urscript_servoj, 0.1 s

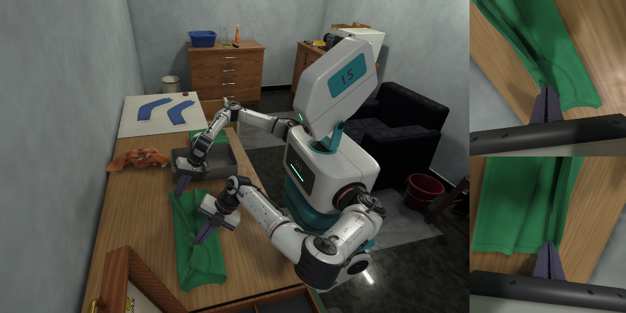R joints 98 45 -95 104 72 -73 -38, 577 -194 818, 47 3 -88, 87 16 47, 2. L joints 109 33 -100 111 76 -76 -34, 528 96 860, 50 -4 -87, -78 41 -47, 3. Torso joints 196. Base. Camera 567 648 1592, -22 -78 -58, -97 25 2
servoj([1.7075, 0.7844, -1.6647, 1.8082, 1.2519, -1.2807, -0.6575]) # right
rq_move(251) # right
servoj([1.9026, 0.5715, -1.7473, 1.9320, 1.3241, -1.3305, -0.5933]) # left
rq_move(249) # left
set_torso([0.196])
set_base([0.000, 0.000, 0.0000])

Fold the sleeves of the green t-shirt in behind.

servoj([1.7070, 0.7898, -1.6852, 1.8598, 1.1907, -1.2826, -0.6558]) # right
rq_move(255) # right
servoj([1.8956, 0.5714, -1.7789, 2.0016, 1.2688, -1.3340, -0.6214]) # left
rq_move(255) # left
